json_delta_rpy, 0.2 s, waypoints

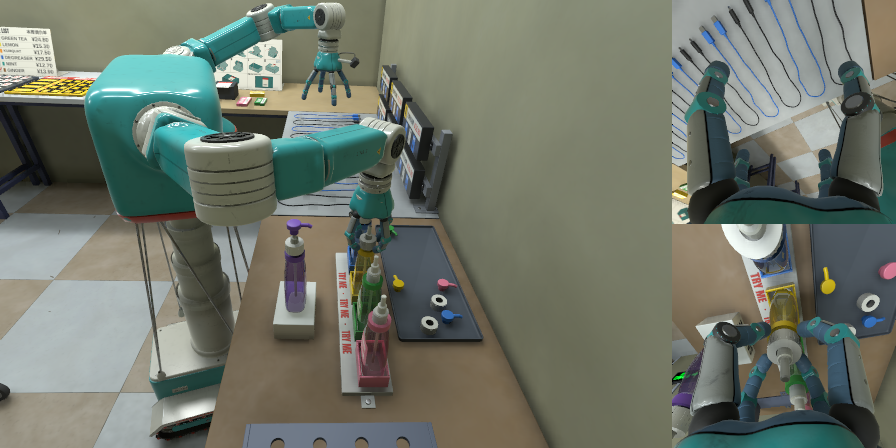R 379 -433 162, 0 0 -100, 29 -96 0, 40, tips 0 -27 123, 27 0 123, 0 26 123, -27 0 123. L 463 139 293, 0 0 -100, 0 -100 0, 126, tips 0 73 123, 73 0 123, 0 -73 123, -73 0 123. Base. Camera 118 -954 602, 28 77 -57, 95 -31 5

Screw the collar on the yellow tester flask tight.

{"right": {"position": {"x": -0.2, "y": 0.6, "z": -0.5}, "rotation": {"roll": 0.0, "pitch": 0.1, "yaw": 26.8}, "thumb": {"thumb_x": 0.0, "thumb_y": 0.1, "thumb_z": -0.1}, "index": {"index_x": -0.2, "index_y": 0.0, "index_z": 0.1}, "middle": {"middle_x": 0.0, "middle_y": -0.3, "middle_z": -0.1}, "ring": {"ring_x": 0.3, "ring_y": 0.0, "ring_z": 0.1}}, "left": {"position": {"x": 0.2, "y": 0.0, "z": -0.1}}, "base": {"forward": -0.1, "left": 0.0, "turn_left": 0.0}}
